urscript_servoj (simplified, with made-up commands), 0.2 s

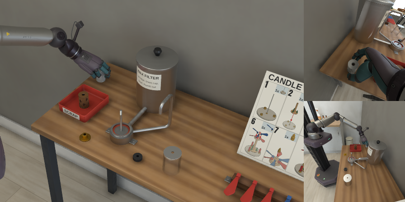R joints -78 78 -67 78 36 37 95, 609 332 43, 37 24 -90, 55 -84 0, 53, tips 16 13 124, 24 81 126, 7 80 125, -10 40 66, -21 39 60. Torso joints 671. Base. Camera 97 -1059 1133, 37 67 -64, 89 -45 3
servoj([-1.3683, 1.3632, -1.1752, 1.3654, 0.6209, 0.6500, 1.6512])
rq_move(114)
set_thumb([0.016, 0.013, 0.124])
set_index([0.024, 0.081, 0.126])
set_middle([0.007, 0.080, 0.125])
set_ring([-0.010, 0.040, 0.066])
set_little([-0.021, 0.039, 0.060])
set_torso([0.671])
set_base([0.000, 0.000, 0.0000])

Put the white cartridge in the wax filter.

rq_move(139)
set_thumb([0.015, 0.018, 0.124])
set_index([0.024, 0.076, 0.126])
set_middle([0.007, 0.075, 0.125])
set_little([-0.022, 0.039, 0.060])
